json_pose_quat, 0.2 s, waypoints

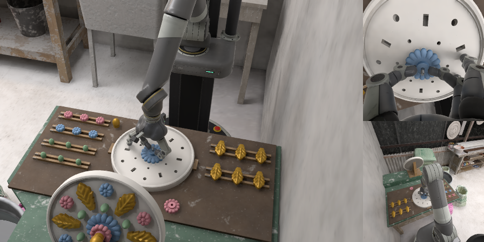R 526 -76 822, 0 0 -100, -53 -85 0, 24, tips 0 -27 159, 30 96 176, 0 20 161, -30 95 176. Camera 1484 138 1959, -70 -8 -70, -16 99 4
{"arm": {"position": [0.526, -0.076, 0.822], "rotation": [0.000, 0.961, -0.277, 0.000], "gripper": 0.024, "thumb": [0.000, -0.027, 0.159], "index": [0.030, 0.096, 0.176], "middle": [0.000, 0.020, 0.161], "ring": [-0.030, 0.095, 0.176]}}

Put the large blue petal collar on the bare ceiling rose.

{"arm": {"position": [0.526, -0.077, 0.824], "rotation": [0.000, 0.960, -0.281, 0.001], "gripper": 0.037, "thumb": [0.000, -0.035, 0.159], "index": [0.030, 0.104, 0.172], "middle": [0.000, 0.029, 0.161], "ring": [-0.030, 0.103, 0.172]}}
